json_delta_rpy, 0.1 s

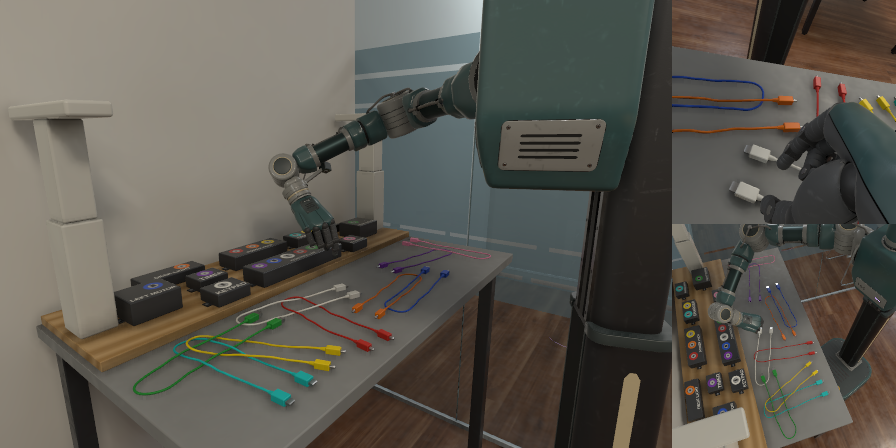R 431 -280 111, -18 -25 -95, -73 68 -4, 14, tips 15 26 124, 15 68 125, 6 43 74, -10 40 66, -21 39 59. Base. Camera 114 625 402, 31 -92 -23, -95 -31 -1

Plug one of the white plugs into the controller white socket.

{"arm": {"position": {"x": -0.9, "y": -0.8, "z": -2.8}, "rotation": {"roll": 0.6, "pitch": 0.2, "yaw": 0.5}}}
